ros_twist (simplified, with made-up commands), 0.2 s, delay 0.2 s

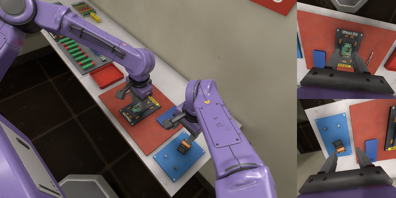R 512 -183 864, -1 0 -100, 9 100 0, 60. L 493 23 847, 0 0 -100, 9 100 0, 44. Base. Camera 215 -264 1406, 46 39 -80, 71 -70 6

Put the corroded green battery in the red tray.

right_twist: {linear: {x: 0.000, y: 0.000, z: 0.000}, angular: {x: 0.00, y: 0.00, z: 0.00}}
right_gripper: {position: 0.060}
left_twist: {linear: {x: 0.004, y: 0.001, z: -0.031}, angular: {x: 0.00, y: 0.00, z: 0.00}}
left_gripper: {position: 0.044}
cmd_vel: {linear: {x: 0.000, y: 0.000}, angular: {z: 0.00}}
